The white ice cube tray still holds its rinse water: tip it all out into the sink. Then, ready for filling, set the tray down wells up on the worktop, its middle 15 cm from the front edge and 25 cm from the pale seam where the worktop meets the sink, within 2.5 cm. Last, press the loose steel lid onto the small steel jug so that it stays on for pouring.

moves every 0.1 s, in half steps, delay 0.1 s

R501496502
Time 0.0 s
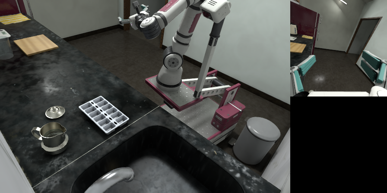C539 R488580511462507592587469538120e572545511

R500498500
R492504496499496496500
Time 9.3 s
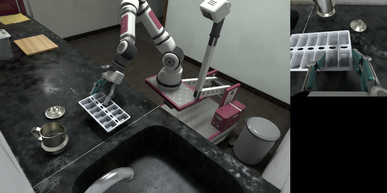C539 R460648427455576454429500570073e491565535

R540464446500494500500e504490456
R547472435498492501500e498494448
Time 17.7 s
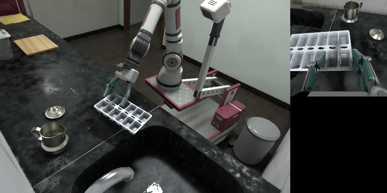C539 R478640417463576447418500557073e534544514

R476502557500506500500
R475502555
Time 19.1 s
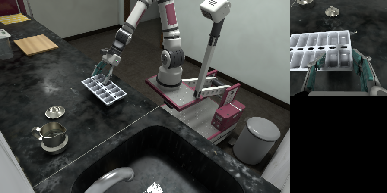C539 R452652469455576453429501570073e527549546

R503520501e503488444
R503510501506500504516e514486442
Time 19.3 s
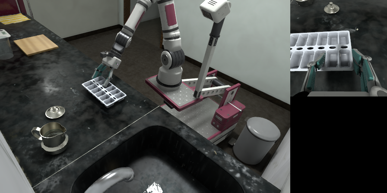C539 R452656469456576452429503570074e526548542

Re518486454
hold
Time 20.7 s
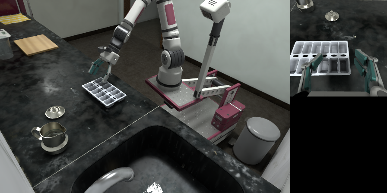C539 R449645464455577455429500571090e523551550

R440470415504506494485e416520449
R438482416504506494500e403536454
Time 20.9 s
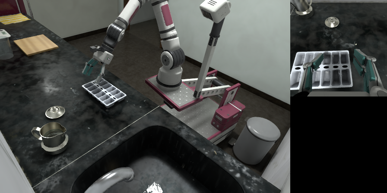C539 R443642456456579458431500572085e515553546

R436492414505508496488e402542443
R436498414505508496500
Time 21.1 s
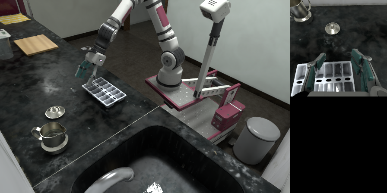C539 R434640444458582461433501574072e499559538

R436500414507508495489
R437504416507508495500
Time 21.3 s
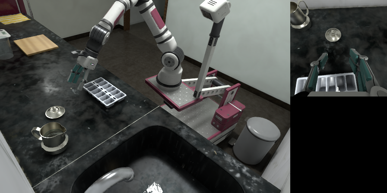C539 R427640435459584464435501576060e490565529

R440504419505506496494
R449510433501506497500
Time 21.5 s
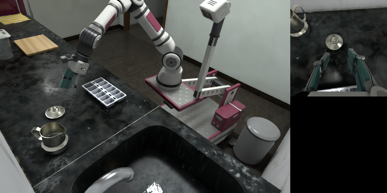C539 R422641427460585467437500578054e486567524

R460516446500504500500
R470516464
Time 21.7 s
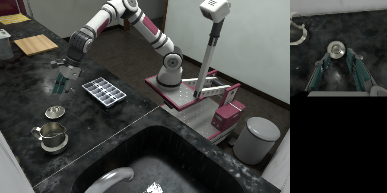C539 R417642420461587469439501579048e480573516

R481512477
R490504491
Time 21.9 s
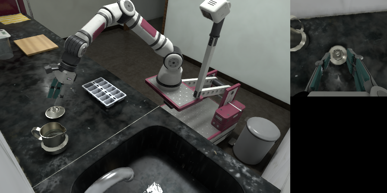C539 R414645415461587469439500579048e477577511

hold
R501496502
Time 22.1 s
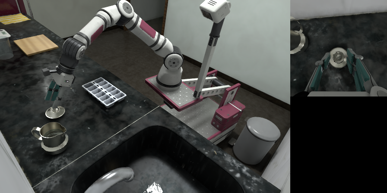C539 R412646413460586469439500579048e477578510

hold
hold
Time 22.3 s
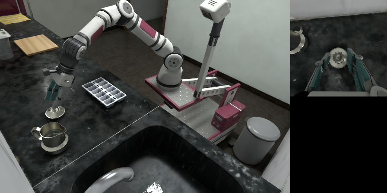C539 R412646413460586469439500579048e477578509

hold
R500504500500500500483
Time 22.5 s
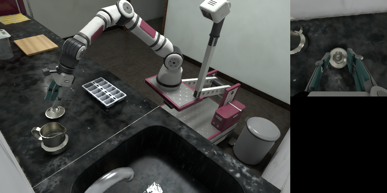C539 R412646413460586469439500579048e477578510

R501512497500500500477
R501514497
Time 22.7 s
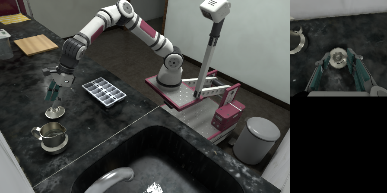C539 R412646413460586469439500579046e476578509

R502510499
R503506501
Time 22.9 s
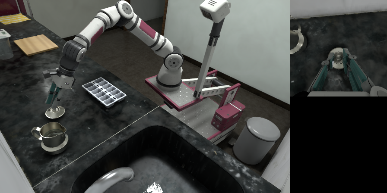C539 R412649413460586469439500579025e476579509

R503500501
hold
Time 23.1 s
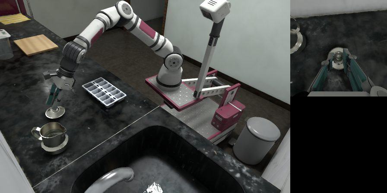C539 R412650413460586469439500579025e476579509

hold
R501498502
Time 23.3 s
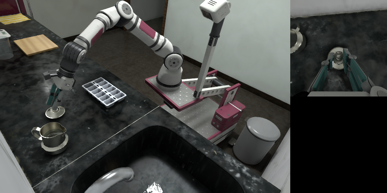C539 R412650413460586469439500579025e476579509

R501502502
R503504501
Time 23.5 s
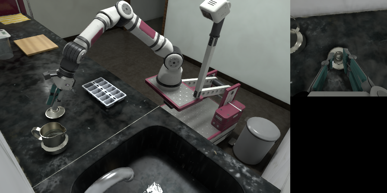C539 R412650413460586469439500579025e476579509

R503504501
R500504500
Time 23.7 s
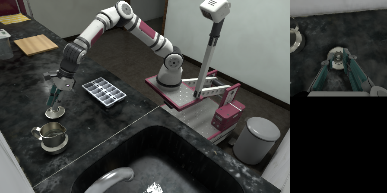C539 R412651413460586469439500579025e476579509

R500506500
R503506501
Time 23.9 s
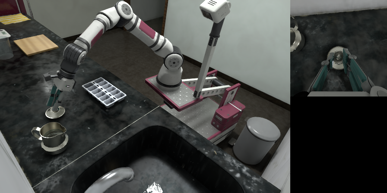C539 R412652413460586469439500579025e475580509

R503496501
hold
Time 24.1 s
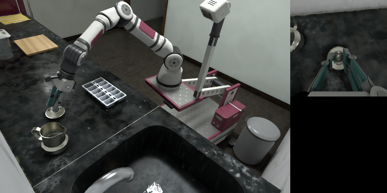C539 R412652413460586469439500579025e475579509

hold
hold
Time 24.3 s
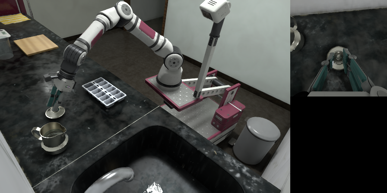C539 R412652413460586469439500579025e475579509

hold
hold
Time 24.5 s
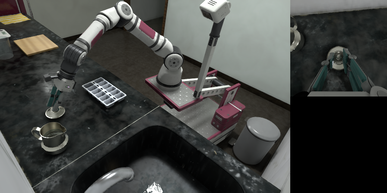C539 R412652413460586469439500579025e475579509

R501494502500500500494
R501494502500500500475
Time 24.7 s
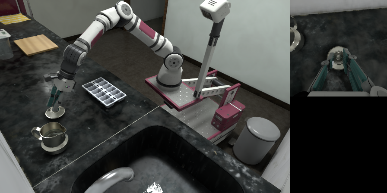C539 R412652413460586469439500579025e475579509

hold
hold
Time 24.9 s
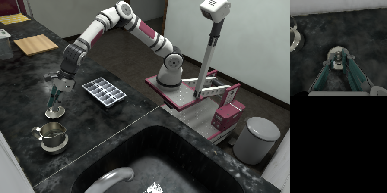C539 R412652413460586469439500579015e475579509

hold
hold
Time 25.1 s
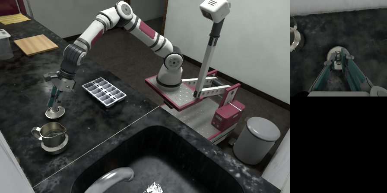C539 R412652413460586469439500579015e475579509

hold
hold
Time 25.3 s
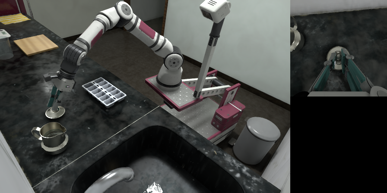C539 R412652413460586469439500579015e475579509

hold
hold
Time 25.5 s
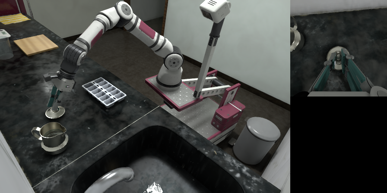C539 R412652413460586469439500579015e475579509

hold
R502496499
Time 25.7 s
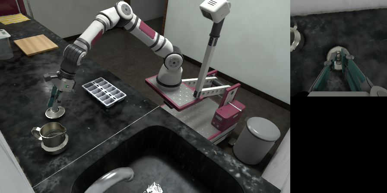C539 R412652413460586469439500579015e475579509

hold
hold
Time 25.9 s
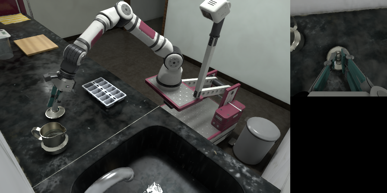C539 R412652413460586469439500579015e475579508

R503496501
hold
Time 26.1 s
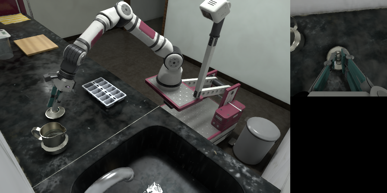C539 R412652413460586469439500579015e475579508

R502494499
R501482497
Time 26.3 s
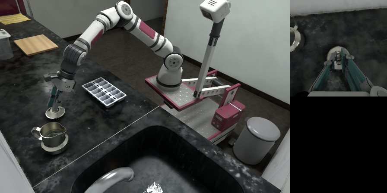C539 R412652413460586469439500579015e475579508

R502466495
R503444490
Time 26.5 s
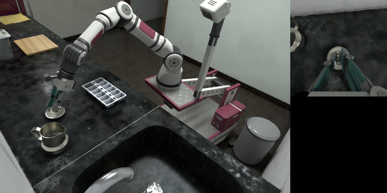C539 R412651412460586469439500579015e476579508

R504430486500498500500
R504424475499494503500
